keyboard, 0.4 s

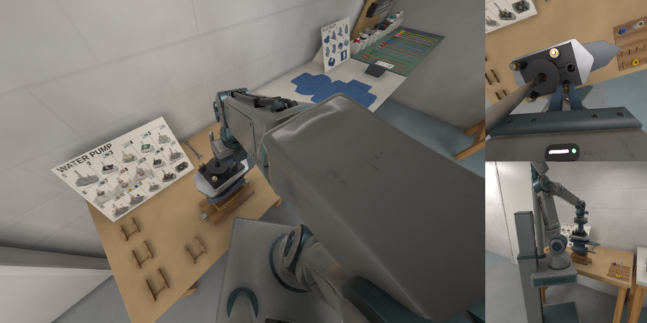R -28 428 298, -5 99 10, 86 0 50, 12. Base. Head 9 55. Camera 740, 0 82 58, 100 0 0

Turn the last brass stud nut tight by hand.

> d1 r1 w1 q47 z15
